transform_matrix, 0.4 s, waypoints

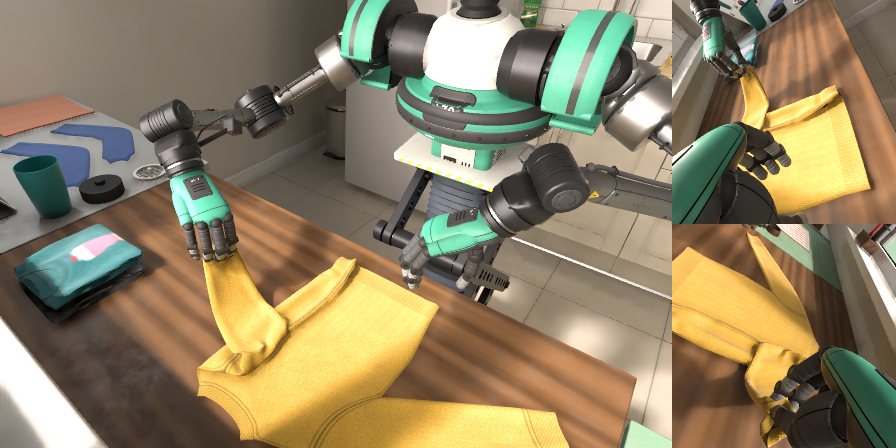R 547 -178 106, 0 0 -100, 27 96 0, 0, tips 16 46 121, 24 57 125, 4 54 124, -12 51 122, -28 53 110. L 402 151 130, -1 -1 -100, -34 94 -1, 49, tips 15 -15 124, 21 -78 125, 4 -79 125, -13 -80 122, -28 -82 110. Base. Camera 874 333 563, -64 -51 -58, -63 78 0
right matrix: -0.963 0.271 -0.002 0.547 0.271 0.963 -0.002 -0.178 0.001 -0.003 -1.000 0.106; gripper: 0.000; thumb: 0.016 0.046 0.121; index: 0.024 0.057 0.125; middle: 0.004 0.054 0.124; ring: -0.012 0.051 0.122; little: -0.028 0.053 0.110
left matrix: -0.941 -0.339 -0.006 0.402 -0.339 0.941 -0.011 0.151 0.009 -0.008 -1.000 0.130; gripper: 0.049; thumb: 0.015 -0.015 0.124; index: 0.021 -0.078 0.125; middle: 0.004 -0.079 0.125; ring: -0.013 -0.080 0.122; little: -0.028 -0.082 0.110
base: 0.000 0.000 0.000

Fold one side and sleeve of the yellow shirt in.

right matrix: -0.914 0.406 -0.001 0.543 0.406 0.914 -0.003 -0.134 0.000 -0.003 -1.000 0.153; thumb: 0.019 0.066 0.111; index: 0.020 0.040 0.118; middle: 0.005 0.049 0.121; little: -0.028 0.054 0.110
left gripper: 0.048; index: 0.021 -0.077 0.125; middle: 0.004 -0.077 0.125; ring: -0.012 -0.079 0.122; little: -0.028 -0.081 0.110
base: 0.000 0.000 0.001
